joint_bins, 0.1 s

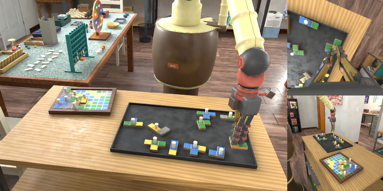R joints -32 57 17 56 0 49 83, 682 404 98, 1 0 -100, 79 62 1, 11. Torso joints 383. Camera 1436 409 668, -78 -37 -51, -43 90 0

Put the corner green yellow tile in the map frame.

133 120 133 138 128 122 123 1 128
